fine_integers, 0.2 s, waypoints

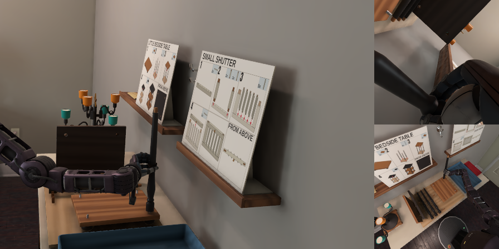R 646 -335 227, 98 19 0, -19 98 4, 18, tips 13 21 104, 17 50 105, 4 55 105, -10 52 102, -23 51 92. Base. Camera 66 -1574 707, 48 85 -23, 88 -47 9
64558,-33471,22684,-1214,15729,1845,1836,1300,2148,10400,1746,4988,10496,408,5499,10477,-1017,5156,10230,-2338,5141,9170,0,0,0

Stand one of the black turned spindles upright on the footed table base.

64552,-33477,22696,-1212,15745,1846,2094,1304,1942,10404,1807,5294,10500,409,5799,10475,-1027,5457,10233,-2336,5383,9168,0,-4,0
